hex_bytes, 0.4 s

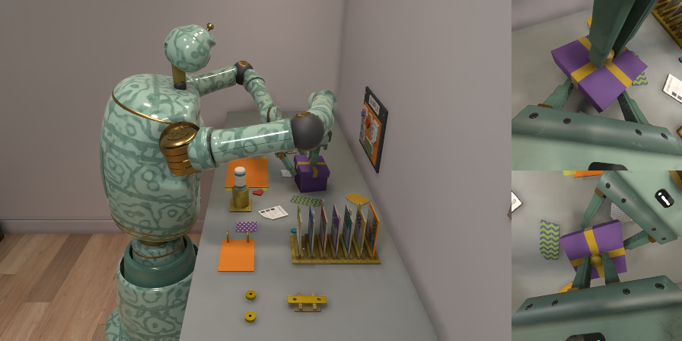R 189 610 1211, -7 99 12, -10 -13 99, 21. L 156 659 1239, 50 74 -46, -67 0 -74, 80. Base. Camera 713, 0 47 88, 100 1 0

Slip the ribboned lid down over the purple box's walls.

80C7EC82B8617AB7B3DED7E08027E78207FF7DA44E800800800
